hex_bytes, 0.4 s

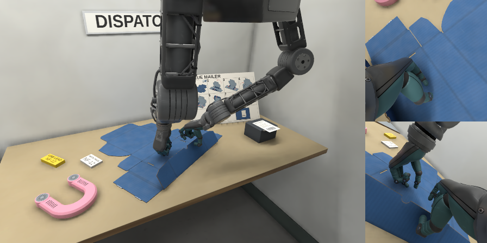R 34 526 870, -10 99 8, -80 -12 59, 29, tips 19 17 107, 16 77 107, 6 43 74, -10 40 66. L -71 555 860, 35 80 49, 49 -61 63, 10, tips 15 -27 124, 16 -62 124, 6 -43 75, -10 -40 67. Base. Camera 577, 0 43 90, 100 0 0

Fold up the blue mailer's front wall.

61E67C5D884B803801B5B7F0802803800800800800800800800800800800800800800800800B21800800800800800800800800800800800800800800800
